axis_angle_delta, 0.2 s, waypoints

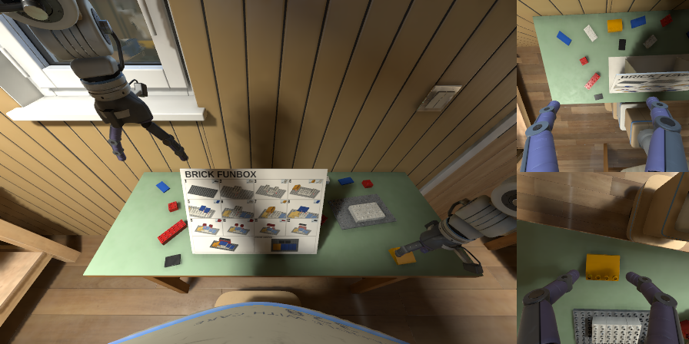R 270 -484 55, 0 0 -100, -14 99 0, 70, tips 0 -44 146, 0 43 147. L 400 252 344, 0 0 -100, 0 -100 0, 126, tips 0 75 146, 0 -74 147. Base. Head 0 48. Camera 96 -2 624, 67 0 -74, 0 -100 0

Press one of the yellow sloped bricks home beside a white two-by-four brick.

right position: 0.0 0.0 -1.6; rotation: -0.63 -0.07 -0.77 0.6; gripper: 6.3; thumb: 0.0 0.4 0.0; index: 0.0 -0.5 0.0
left position: 0.0 0.0 0.0; rotation: -0.86 0.51 0.04 0.1
base: 0.0 0.0 0.0
head: 0.0 0.2
